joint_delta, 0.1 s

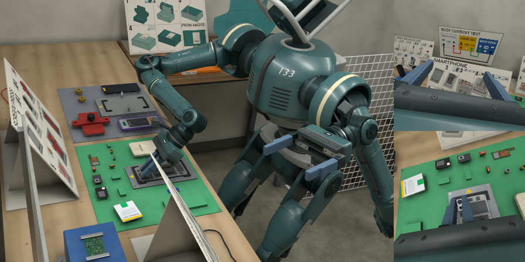R joints 74 27 -96 115 -150 95 104, 479 -86 41, 66 -16 -74, -23 -97 0, 12. L joints 6 51 37 140 -128 70 13, 432 384 356, 99 -3 -11, -4 -99 -13, 110. Torso joints 339. Base. Camera 1058 868 862, -53 -67 -51, -82 57 10

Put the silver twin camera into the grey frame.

R491501492494487487500495
